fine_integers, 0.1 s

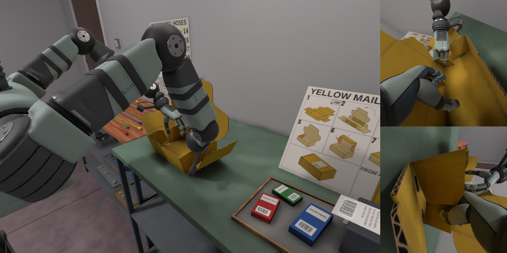R 556 -80 898, 70 -2 -71, 7 100 4, 0, tips 13 46 100, 13 53 106, 6 39 53, -8 36 47. L 530 73 937, 1 -7 -100, -35 94 -7, 56, tips 12 -6 105, 17 -73 106, 3 -74 105, -10 -75 102. Base. Camera 79 -575 1317, 58 70 -41, 75 -66 -6
55572,-8013,89769,1004,23619,95,0,1340,4555,10006,1267,5281,10567,561,3851,5333,-838,3590,4669,52992,7270,93713,5515,-30895,1123,5554,1240,-580,10477,1731,-7344,10554,334,-7444,10534,-1030,-7474,10241,0,0,0

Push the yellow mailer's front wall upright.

55953,-8388,88109,901,23806,-150,0,1938,7460,7702,2386,757,7350,544,3786,5301,-836,3594,4661,51180,7414,95679,7954,-30509,1794,2835,1440,-3280,9977,1731,-5944,10454,334,-6744,10434,-1030,-7161,10240,16,-6,-2
